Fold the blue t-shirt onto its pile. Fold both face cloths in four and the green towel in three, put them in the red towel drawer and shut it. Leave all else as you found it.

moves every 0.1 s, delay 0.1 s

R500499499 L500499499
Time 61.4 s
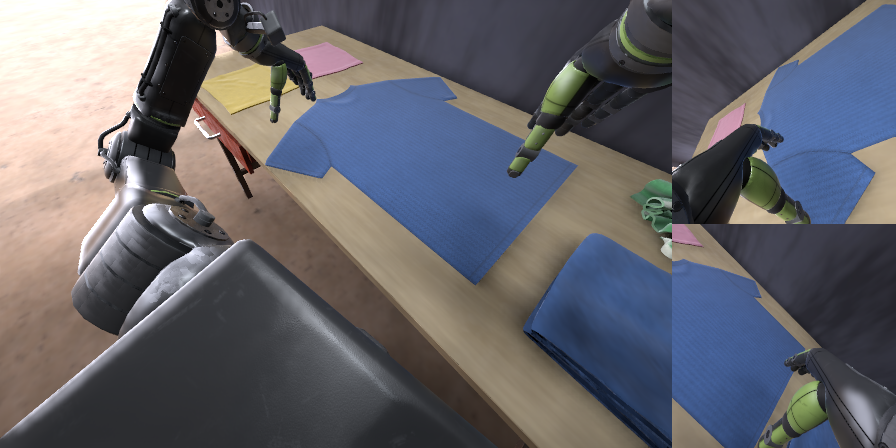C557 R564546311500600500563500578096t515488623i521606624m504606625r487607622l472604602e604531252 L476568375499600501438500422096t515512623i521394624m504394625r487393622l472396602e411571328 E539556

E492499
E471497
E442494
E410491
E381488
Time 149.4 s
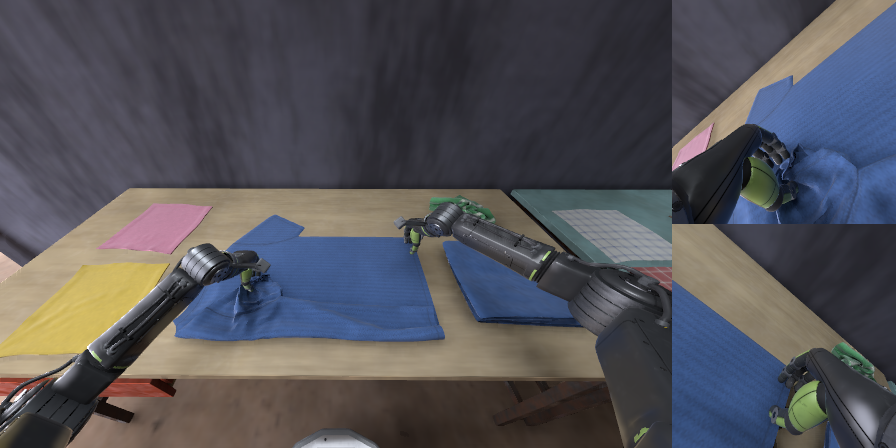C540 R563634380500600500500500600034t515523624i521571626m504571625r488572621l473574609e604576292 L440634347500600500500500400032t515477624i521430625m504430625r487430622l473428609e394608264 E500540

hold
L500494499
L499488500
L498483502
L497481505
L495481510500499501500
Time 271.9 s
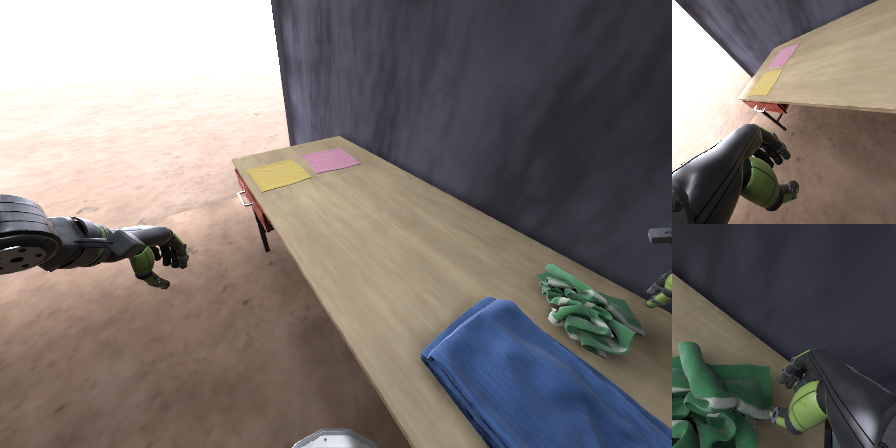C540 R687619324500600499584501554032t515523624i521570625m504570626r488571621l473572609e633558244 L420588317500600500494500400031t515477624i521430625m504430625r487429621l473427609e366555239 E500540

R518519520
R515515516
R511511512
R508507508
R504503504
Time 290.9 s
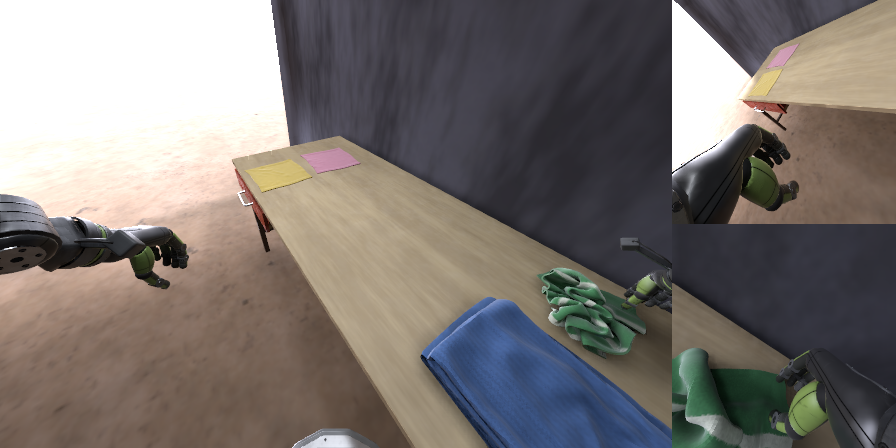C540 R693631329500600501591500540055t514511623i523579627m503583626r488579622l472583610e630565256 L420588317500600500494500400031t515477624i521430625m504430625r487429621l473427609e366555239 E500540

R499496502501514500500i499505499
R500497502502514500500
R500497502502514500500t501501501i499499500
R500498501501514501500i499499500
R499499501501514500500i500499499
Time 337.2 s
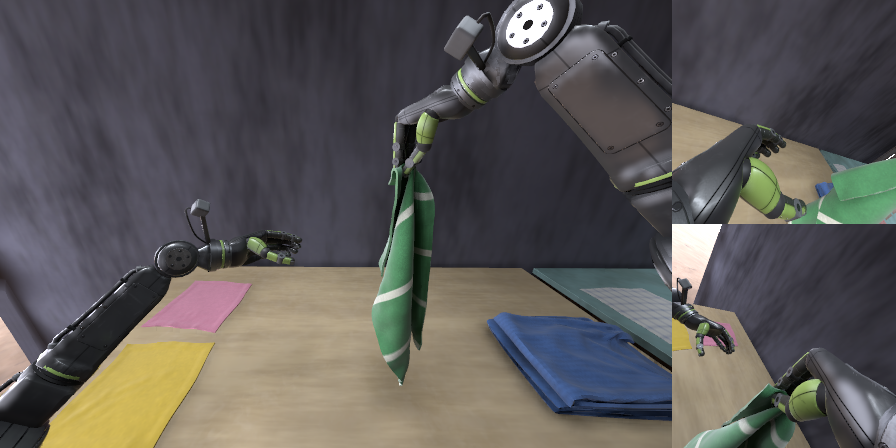C520 R532512356485597522445474579000t518538625i522553626m504548625r487547622l473549609e590526292 L474560367596526500500500400078t515500624i521407626m504407625r487407621l473407608e394588286 E500520

hold
hold
hold
hold
hold
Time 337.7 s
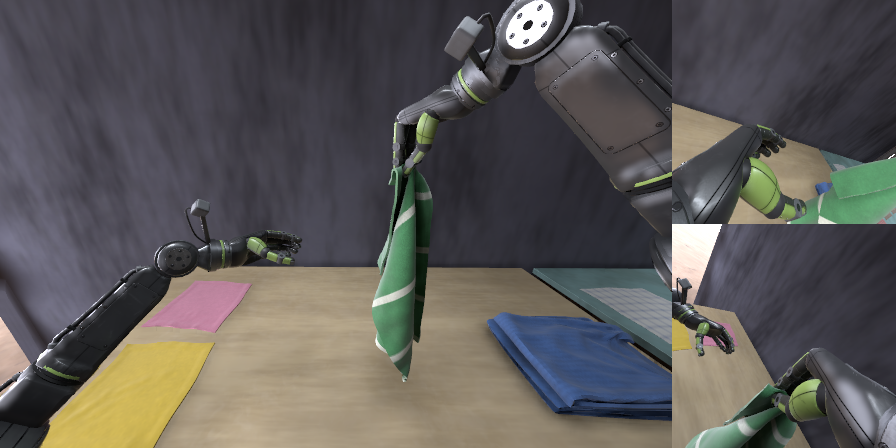C520 R532512356485597522445474579000t518538625i522553626m504548625r487547622l473549609e590526292 L474560367596526500500500400078t515500624i521407626m504407625r487407621l473407608e394588286 E500520

hold
hold
hold
hold
hold
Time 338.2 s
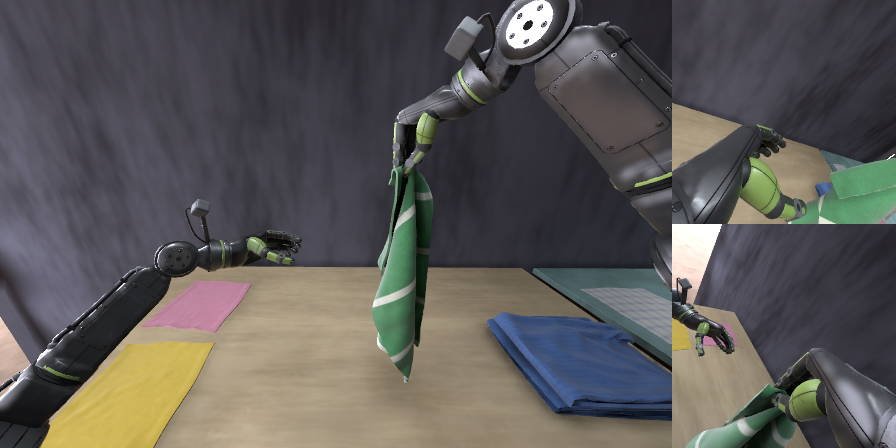C520 R532512356485597522445474579000t518538625i522553626m504548625r487547622l473549609e590526292 L474560367596526500500500400078t515500624i521407626m504407625r487407621l473407608e394588286 E500520

hold
hold
hold
hold
hold
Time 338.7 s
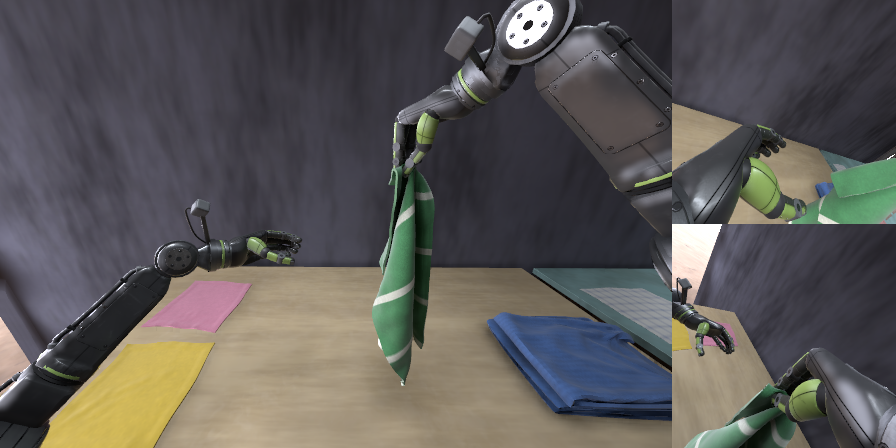C520 R532512356485597522445474579000t518538625i522553626m504548625r487547622l473549609e590526292 L474560367596526500500500400078t515500624i521407626m504407625r487407621l473407608e394588286 E500520

hold
hold
hold
hold
hold
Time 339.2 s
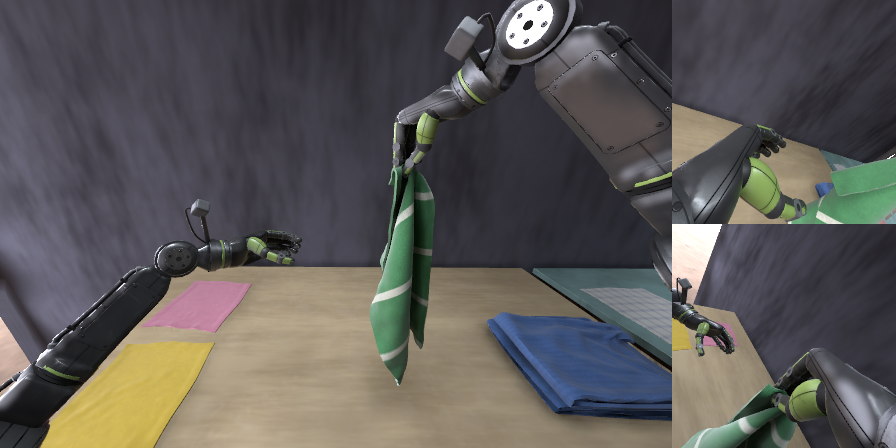C520 R532512356485597522445474579000t518538625i522553626m504548625r487547622l473549609e590526292 L474560367596526500500500400078t515500624i521407626m504407625r487407621l473407608e394588286 E500520

hold
hold
hold
hold
hold
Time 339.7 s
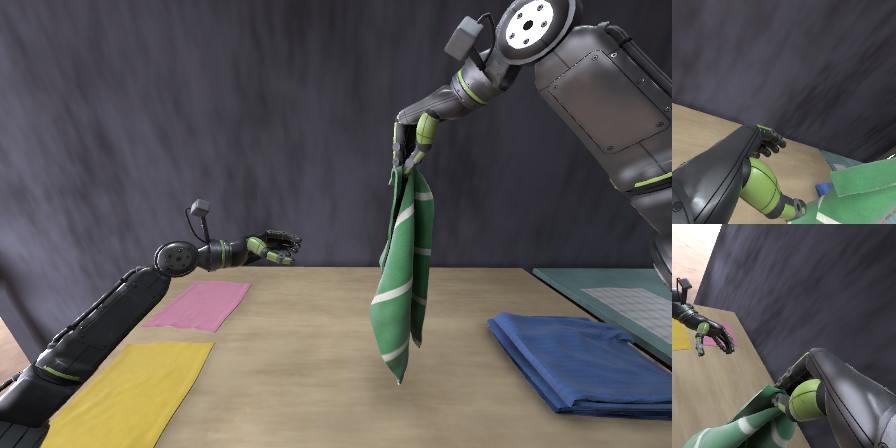C520 R532512356485597522445474579000t518538625i522553626m504548625r487547622l473549609e590526292 L474560367596526500500500400078t515500624i521407626m504407625r487407621l473407608e394588286 E500520

hold
hold
hold
hold
hold
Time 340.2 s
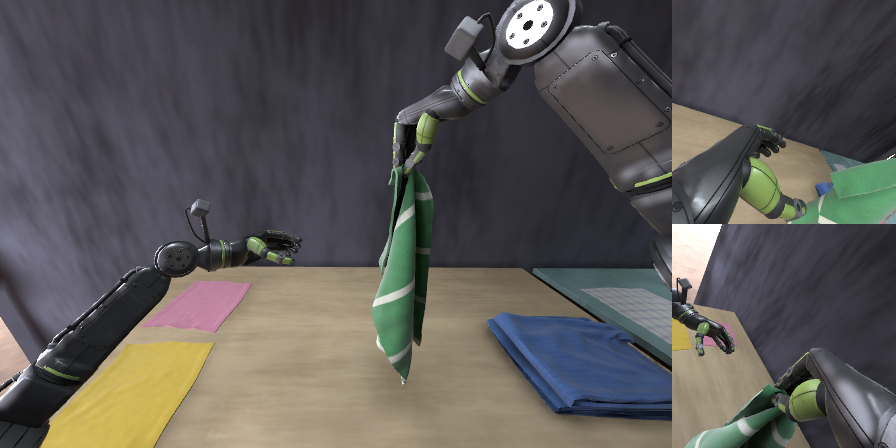C520 R532512356485597522445474579000t518538625i522553626m504548625r487547622l473549609e590526292 L474560367596526500500500400078t515500624i521407626m504407625r487407621l473407608e394588286 E500520

hold
hold
hold
hold
hold
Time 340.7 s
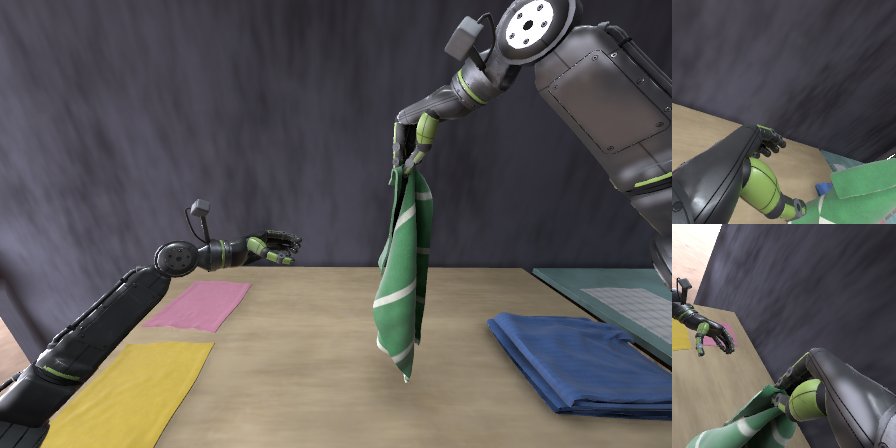C520 R532512356485597522445474579000t518538625i522553626m504548625r487547622l473549609e590526292 L474560367596526500500500400078t515500624i521407626m504407625r487407621l473407608e394588286 E500520

hold
hold
hold
hold
hold
hold
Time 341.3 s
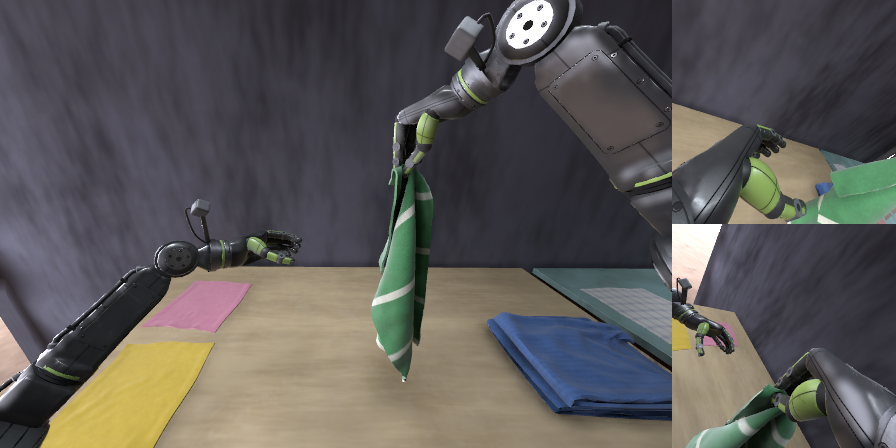C520 R532512356485597522445474579000t518538625i522553626m504548625r487547622l473549609e590526292 L474560367596526500500500400078t515500624i521407626m504407625r487407621l473407608e394588286 E500520

hold
hold
hold
hold
hold
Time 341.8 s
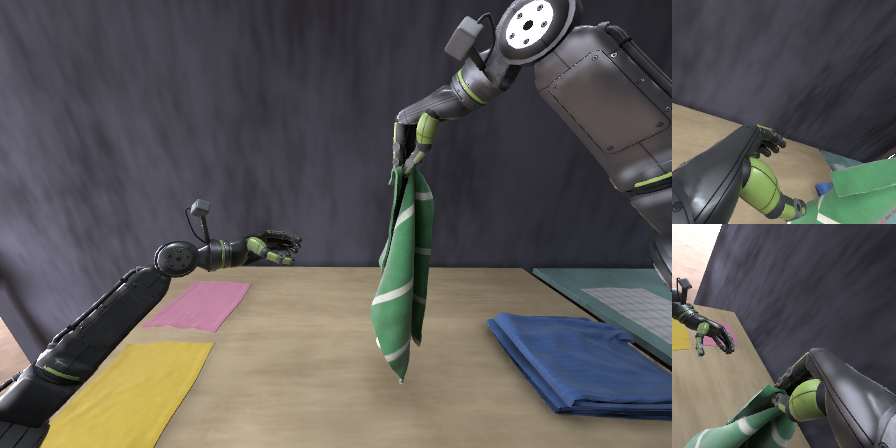C520 R532512356485597522445474579000t518538625i522553626m504548625r487547622l473549609e590526292 L474560367596526500500500400078t515500624i521407626m504407625r487407621l473407608e394588286 E500520

hold
hold
hold
hold
hold
